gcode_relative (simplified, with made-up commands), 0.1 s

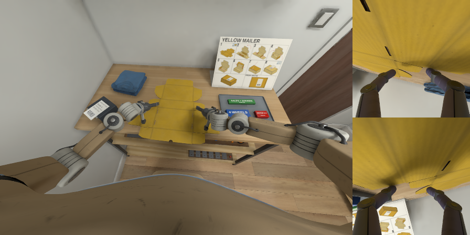R 522 -133 25, 73 7 -67, 13 96 25, 66, tips 0 -41 146, 0 42 147. L 533 206 25, 73 -13 -68, -6 97 -25, 66, tips 0 41 146, 0 -42 147. Base. Head 5 57. Camera 87 6 601, 53 5 -84, 8 -100 0

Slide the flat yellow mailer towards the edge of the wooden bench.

T1 G91 G1 X-13.9 Y1.5 Z0.0 A0.1 B-0.2 C0.9 S69.8
T2 G91 G1 X-16.4 Y1.5 Z0.0 A0.0 B0.0 C0.0 S70.0
T2 M100 (thumb) 0.0 1.1 -0.4
